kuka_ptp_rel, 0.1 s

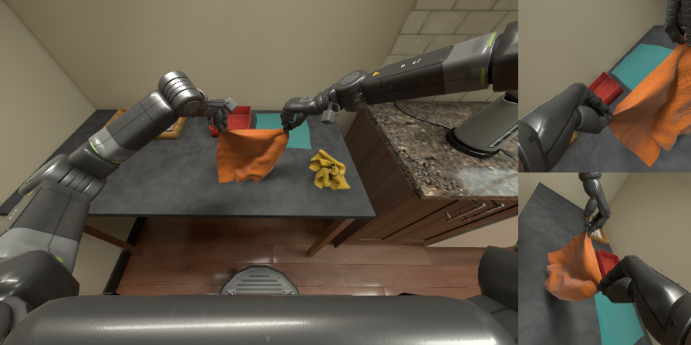R joints 125 29 -147 94 12 17 99, 537 -93 217, 12 21 -97, 50 83 24, 0, tips 8 47 123, 21 46 124, 1 53 127, -13 47 122, -28 49 109. L joints 67 36 -57 104 44 -80 43, 547 124 215, 11 -3 -99, -97 22 -11, 0, tips 16 -39 124, 22 -50 126, 4 -47 125, -13 -47 122, -28 -49 109. Torso joints 370. Base. Head 0 53. Camera 69 0 594, 60 0 -80, 0 -100 0

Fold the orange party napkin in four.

R: PTP_REL {A1 0.10, A2 -0.25, A3 0.76, A4 -2.31, A5 -2.12, A6 2.85, A7 2.06}
R: GRIP(0.4)
L: PTP_REL {A1 1.23, A2 -0.45, A3 0.37, A4 -0.75, A5 0.25, A6 -1.01, A7 0.03}
SET_torso({t1 -1.3})
